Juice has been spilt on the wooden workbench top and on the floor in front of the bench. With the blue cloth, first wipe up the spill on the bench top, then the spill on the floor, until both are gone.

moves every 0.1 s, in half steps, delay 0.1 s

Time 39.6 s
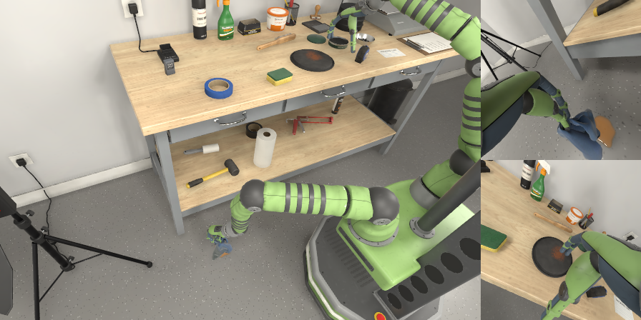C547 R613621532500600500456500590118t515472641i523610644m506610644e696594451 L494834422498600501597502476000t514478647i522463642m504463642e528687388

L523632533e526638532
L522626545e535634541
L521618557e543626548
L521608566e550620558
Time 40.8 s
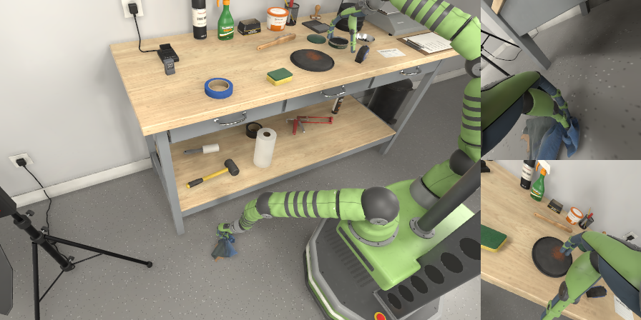C547 R613621532500600500456500590118t515472641i523610644m506610644e696594451 L504879452498600501597502478000t514478647i522463642m504463642e547735412

L510500535
L505498520
hold
hold
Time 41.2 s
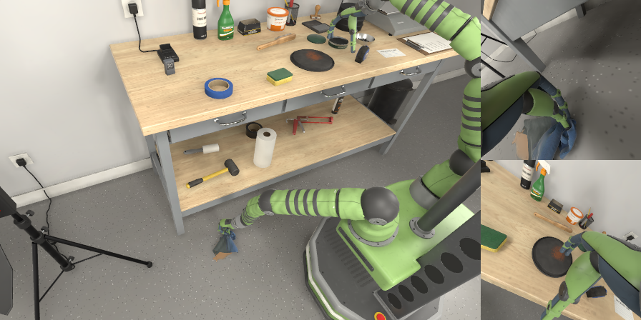C547 R613621532500600500456500590118t515472641i523610644m506610644e696594451 L506879458498600501597503478000t514478647i522463642m504463642e550737416

L500498500
hold
hold
hold
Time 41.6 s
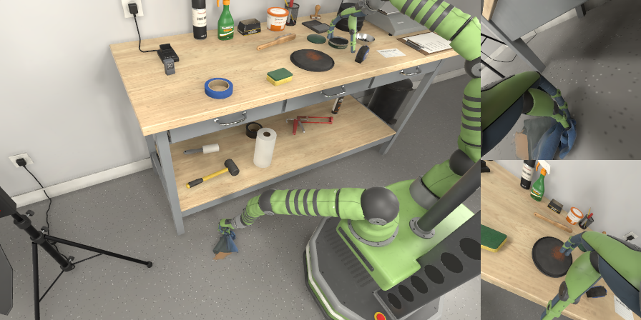C547 R613621532500600500456500590118t515472641i523610644m506610644e696595451 L506879458498600501597503478000t514478647i522463642m504463642e550737417

hold
L498498501
hold
hold
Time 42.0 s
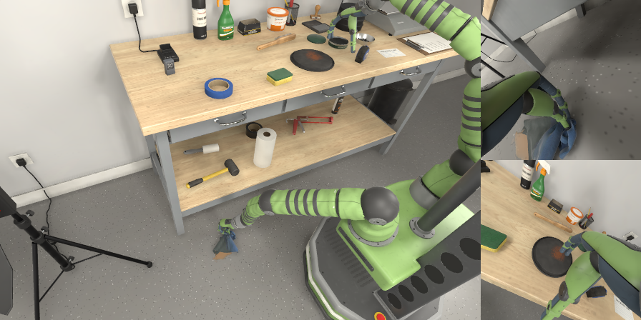C547 R613621532500600500456500590118t515472641i523610644m506610644e696595451 L505879458498600501597503478000t514478647i522463642m504463642e550737417

hold
L500498500
hold
hold
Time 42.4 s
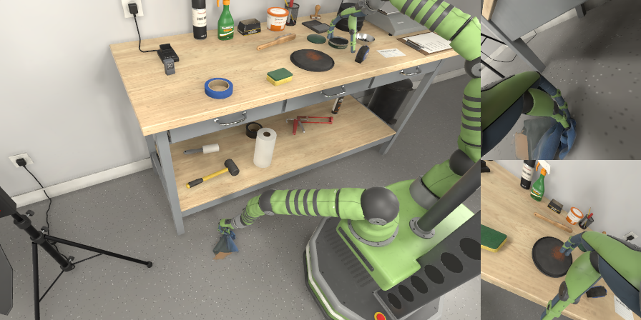C547 R613621532500600500456500590118t515472641i523610644m506610644e696595451 L505880458498600501597503478000t514478647i522463642m504463642e550738417

L499498498
L491500495
L480502487
L474502473
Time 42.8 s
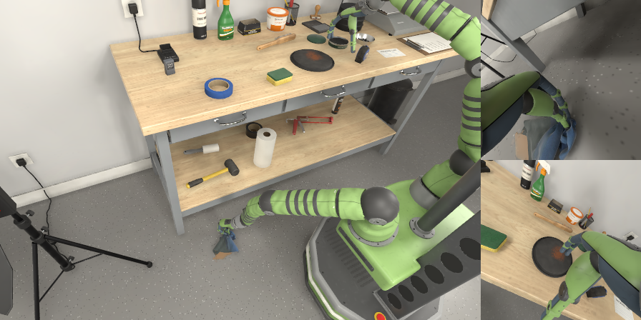C547 R613621532500600500456500590118t515472641i523610644m506610644e696595451 L505880458498600501597503478000t514478647i522463642m504463642e550738417

L467502456
L464502435
L463502420
L464502402
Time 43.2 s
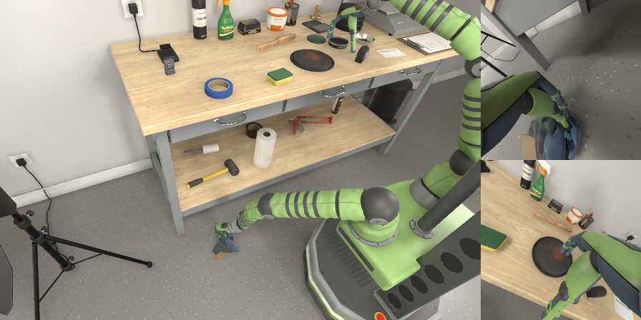C547 R613621532500600500456500590118t515472641i523610644m506610644e696595451 L500880451498600501597503478000t514478647i522463642m504463642e549738413

L466500392
L470500383
L474500382
R504498500 L482500384
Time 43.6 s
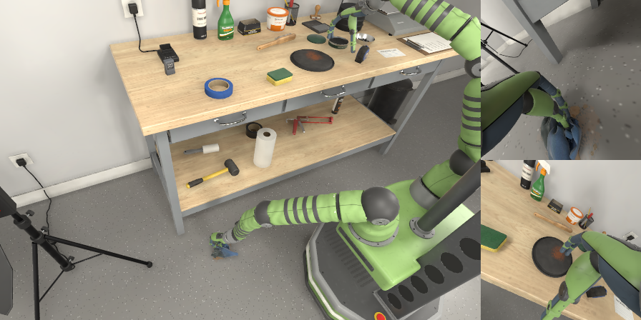C547 R613621532500600500456500590118t515472641i523610644m506610644e696595451 L494880435498600501597503478000t514478647i522463642m504463642e545737403

L485500392
L493500403
L499500416
L508500434
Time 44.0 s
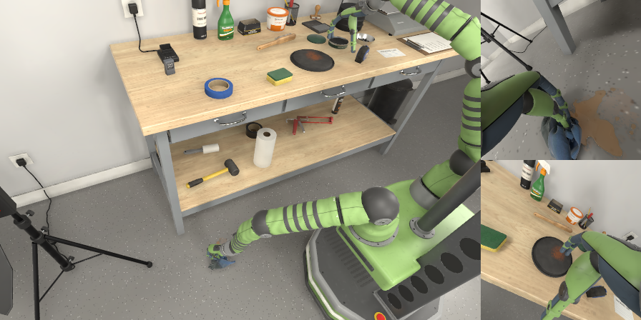C547 R613621532500600500456500590118t515472641i523610644m506610644e696594451 L492880420498600501597503478000t514478647i522463642m504463642e542736391

L513502454
L521502479
L526502499
L534502524
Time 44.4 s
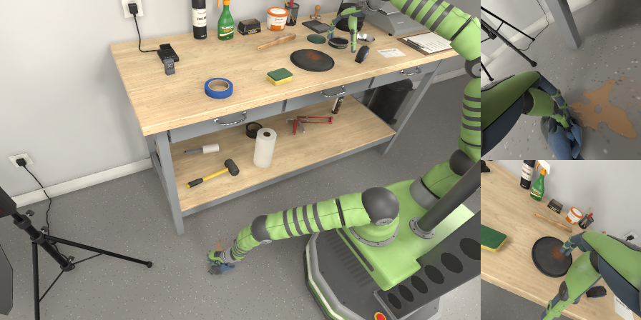C547 R614621532500600500456500590118t515472641i523610644m506610644e696594451 L494880411497600501597503478000t514478647i522463642m504463642e541735385

L537502544
L540502569
R502498499 L541502585
L541502603
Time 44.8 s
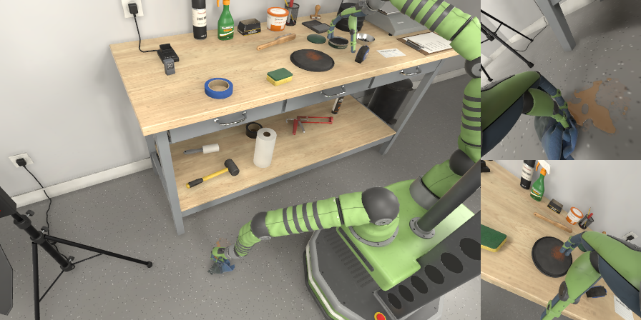C547 R613621532500600500456500590118t515472641i523610644m506610644e696594451 L498881418497600501597503478000t513478647i522463642m504463642e541734388

L539502612
L536502620
L531502623t504463496
L527502620
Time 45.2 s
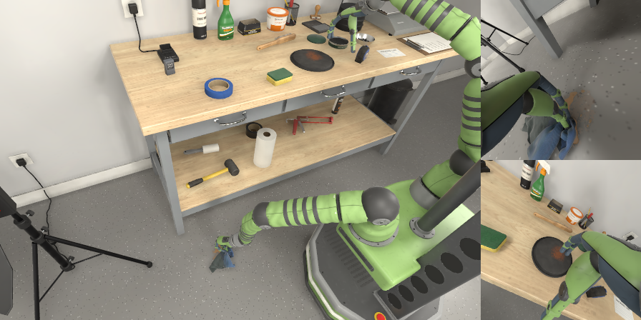C547 R613621532500600500456500590118t515472641i523610644m506610644e696595451 L503881434498600500597503478000t513478647i522463642m504463642e543735399

L522502614
L515502604
L508500590
L502500568
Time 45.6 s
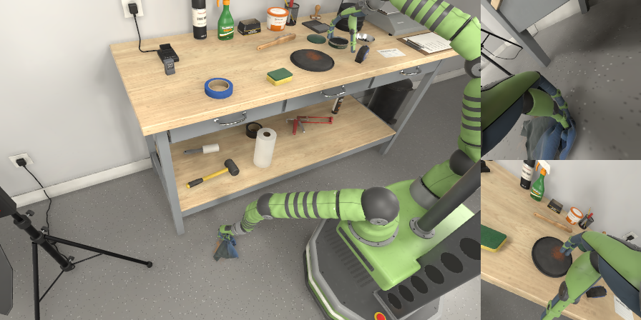C547 R613621532500600500456500590118t515472641i523610644m506610644e696595451 L506881451498600500597502478000t513478647i522463642m504463642e548737412

L495500545
L486500522
L479502503
L470500483
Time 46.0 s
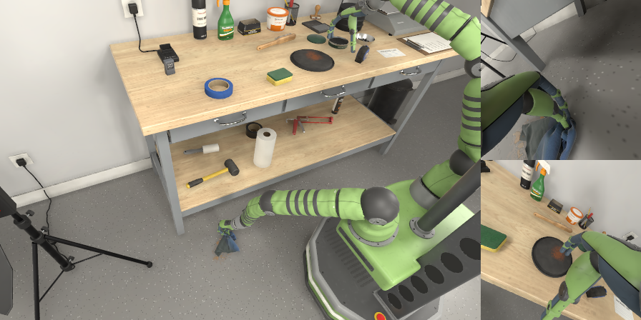C547 R613621532500600500456500590118t515472641i523610644m506610644e696595451 L505881457498600500597502478000t513478647i522463642m504463642e551738417

L465500464
L462500440
L462500421
R504498498 L464500402
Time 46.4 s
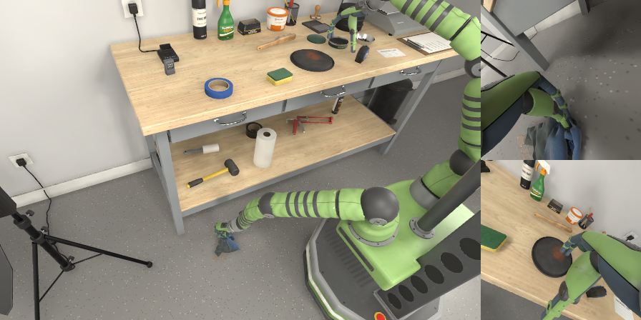C547 R613621532500600500456500590118t515472641i523610644m506610644e696595451 L500881452498600501597502478000t513478647i522463642m504463642e550739414

L467500390
L472500382
L476502381
L481502383
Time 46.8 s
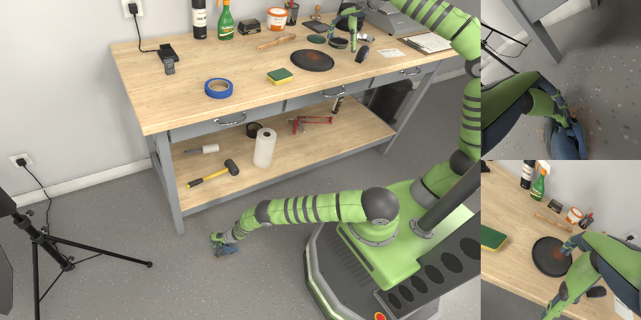C547 R613621532500600500456500590118t515472641i523610644m506610644e696594451 L494881435497600501597503478000t513478647i522463642m504463642e545737404

L486502389
L493502399
L500502413
L509502431
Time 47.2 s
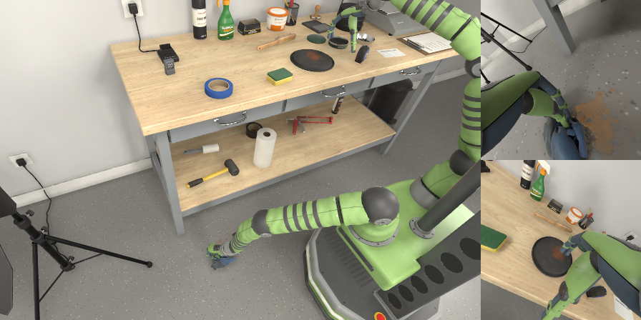C547 R614621532500600500456500590118t515472641i523610644m506610644e696594451 L492881419498600501597503478000t513478647i522463642m504463642e542736392

L514502451
L513502472
L510502484
hold
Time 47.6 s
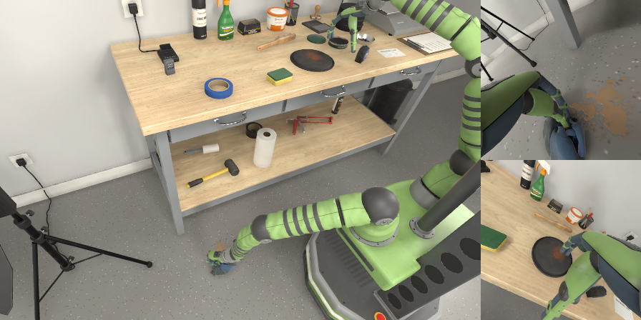C547 R614621532500600500456500590118t515472641i523610644m506610644e696595451 L493881411497600501597503478000t513478647i522463642m504463642e541735385

hold
hold
hold
hold
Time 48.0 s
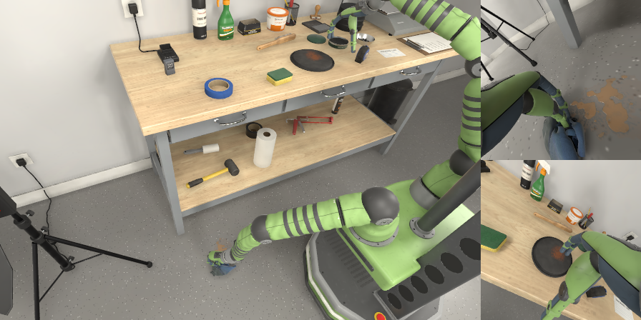C547 R613621532500600500456500590118t515472641i523610644m506610644e696595451 L493881410497600501597503478000t513478647i522463642m504463642e541735385

hold
L498502505
L488502512
L480502527
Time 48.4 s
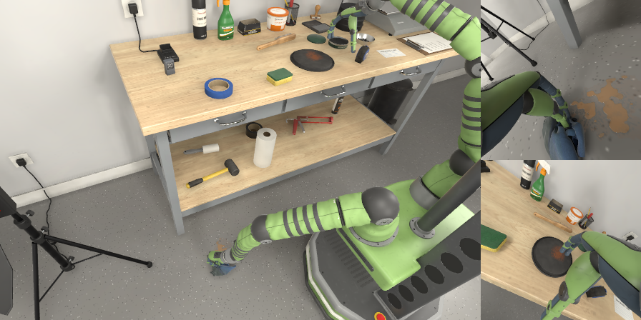C547 R614621532500600500456500590118t515472641i523610644m506610644e696595451 L493881411498600501597502478000t513478647i522463642m504463642e541735385

L476502547
L479500566
L485500585
L493500601
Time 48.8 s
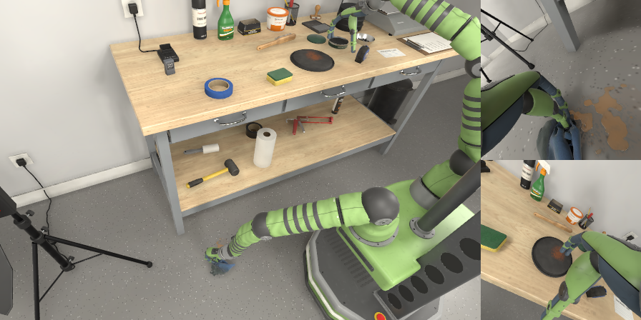C547 R613621532500600500456500590118t515472641i523610644m506610644e696594451 L489881417498600501597502478000t513478647i522463642m504463642e542736389

L501500613
L508500618
L514502622
L522502618
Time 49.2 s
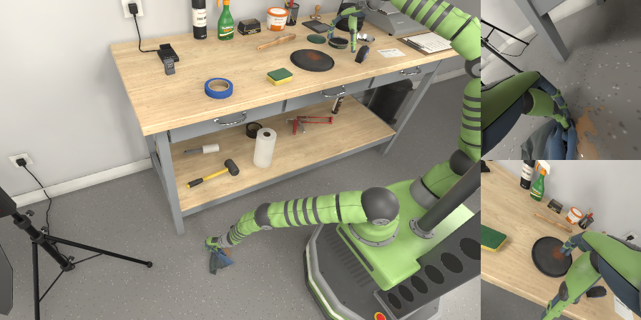C547 R614621532500600500456500590118t515472641i523610644m506610644e696595451 L489881433498600500597502478000t513478647i522463642m504463642e545739401

L526500614
L534500597
L540500574
L541502549
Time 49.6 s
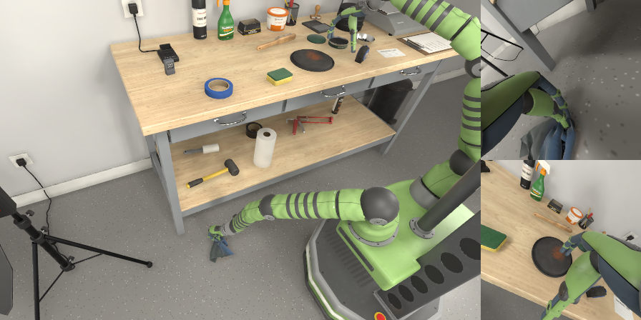C547 R614621532500600500456500590118t515472641i523610644m506610644e696594451 L492881449498600501597502478000t513478647i522463642m504463642e551741413

L540502532
L532502520
L524502513
L518502500
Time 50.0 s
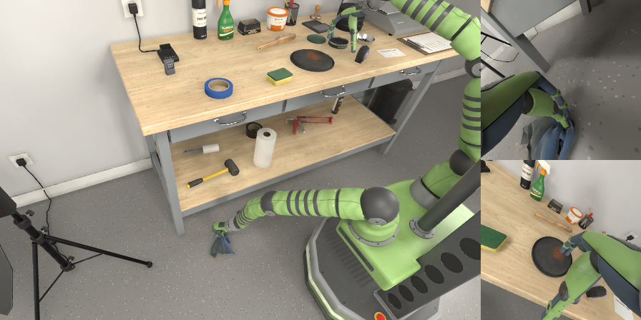C547 R614621532500600500456500590118t515472641i523610644m506610644e696594451 L497881454497600501597503478000t513478647i522463642m504463642e552740417

L514502478
L510502453
L505502427
L498502408
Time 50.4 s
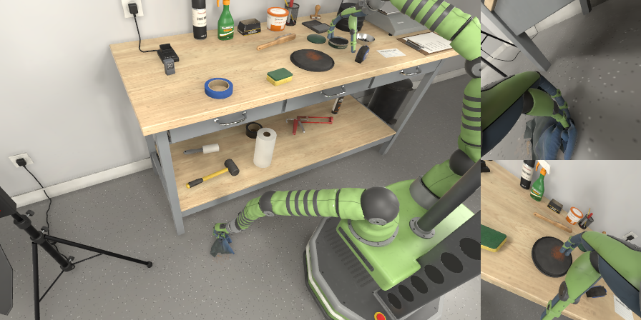C547 R614621532500600500456500590118t515472641i523610644m506610644e696594451 L499881451497600501597503478000t513478647i522463642m504463642e551739416

L490502392
L484502383
L477502380
L474502382
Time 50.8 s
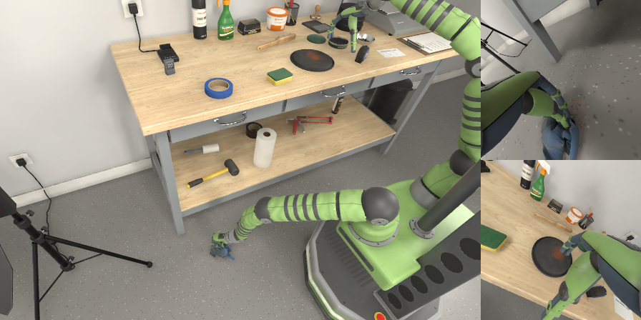C547 R613621532500600500456500590118t515472641i523610644m506610644e696594451 L497881435497600501597503478000t513478647i522463642m504463642e546736407

L468502387
L466502397
L464502411
L463500429
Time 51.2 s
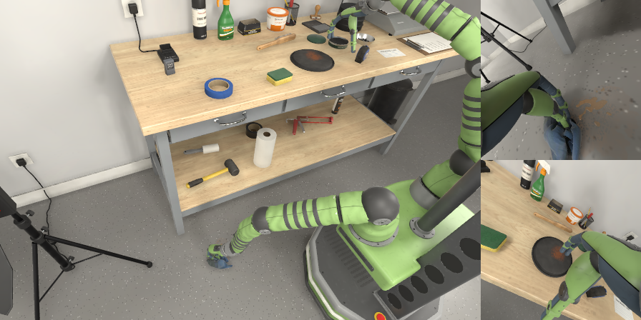C547 R613621532500600500456500590118t515472641i523610644m506610644e696595451 L492881418498600501597502478000t513478647i522463642m504463642e542736395

L465500450
L469500468
hold
L489502492
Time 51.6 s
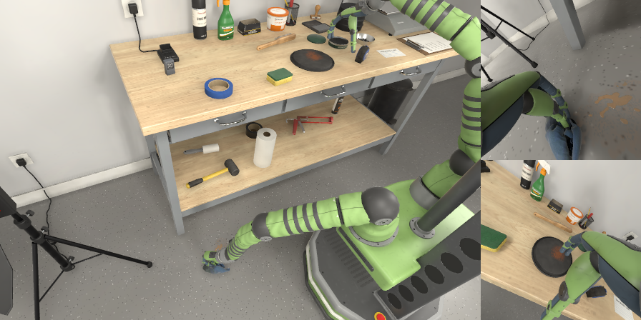C547 R613621532500600500456500590118t515472641i523610644m506610644e696595451 L487881410498600501597502478000t513478647i522463642m504463642e542737388

hold
hold
hold
hold
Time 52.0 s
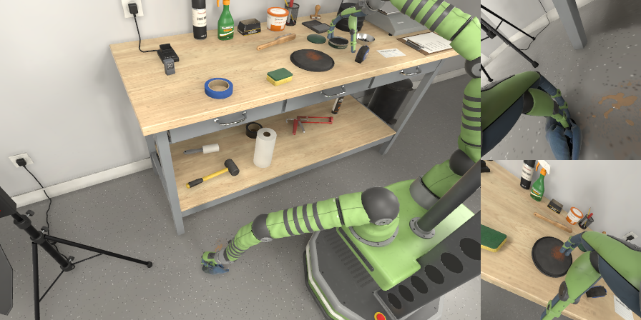C547 R614621532500600500456500590118t515472641i523610644m506610644e696594451 L486881410498600501597502478000t513478647i522463642m504463642e542737387

L495500504
L488500512
L483500528
L483500548
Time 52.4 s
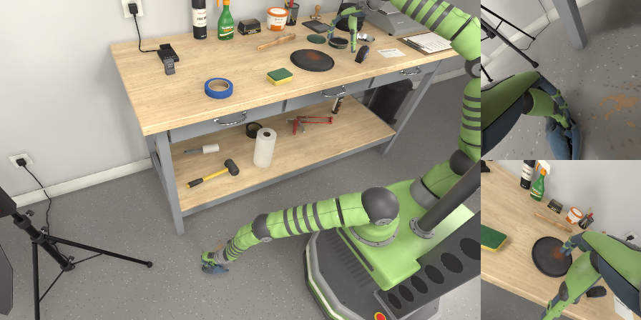C547 R613621532500600500456500590118t515472641i523610644m506610644e696595451 L485881410498600501597502478000t513478647i522463642m504463642e543737388

L488500568
L495500587
L503500603
L511500615
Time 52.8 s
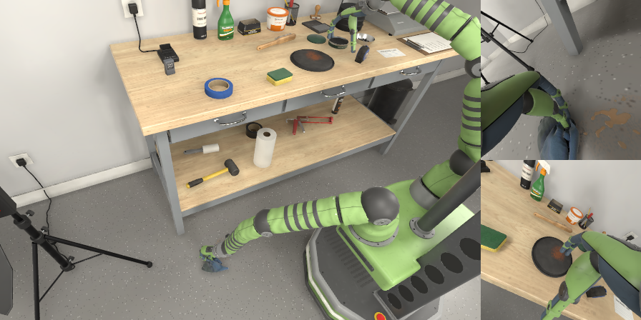C547 R613621532500600500456500590118t515472641i523610644m506610644e696595451 L482881420498600500597502478000t513478647i522463642m504463642e545739394

L518500620
L524502624
L533502619
L540502610
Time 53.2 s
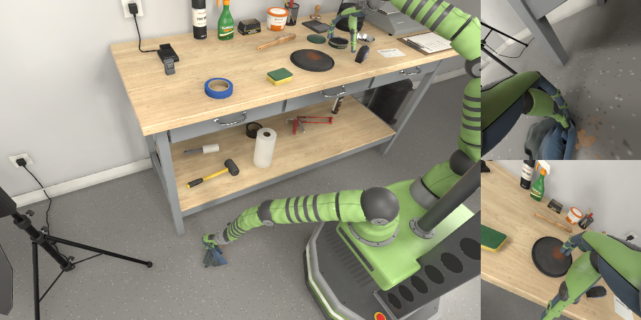C547 R614621532500600500456500590118t515472641i523610644m506610644e696594451 L484881437498600500597502478000t513478647i522463642m504463642e549742407

L547502593
L553502568
L554502547
L551502531
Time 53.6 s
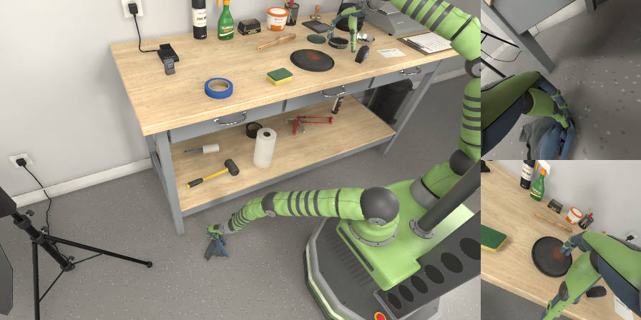C547 R614621532500600500456500590118t515472641i523610644m506610644e696594451 L491881451497600500597503478000t513478647i522463642m504463642e554742417

L543502524
L532502516
L521502503
L512502483
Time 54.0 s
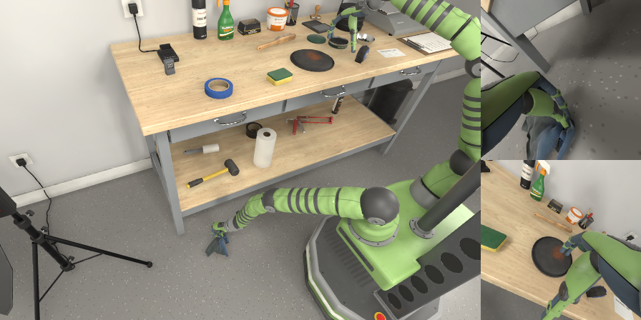C547 R614621532500600500456500590118t515472641i523610644m506610644e696594451 L496881454497600501597503478000t513477647i522463642m504463642e554740421

L507502459
L502502430
L496502409
L491502393
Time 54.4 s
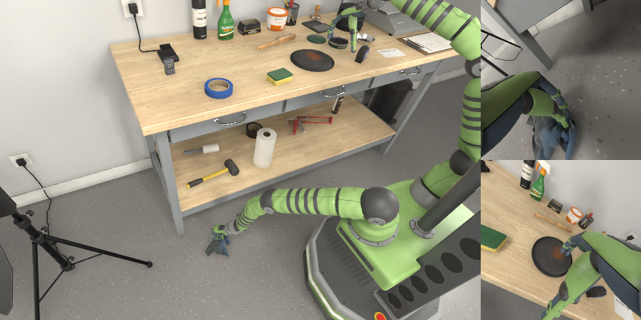C547 R614621532500600500456500590118t515472641i523610644m506610644e696594451 L497881448497600501597503478000t513477647i522463642m504463642e552738419

L484502383
L477502380
L472502382
L468502389
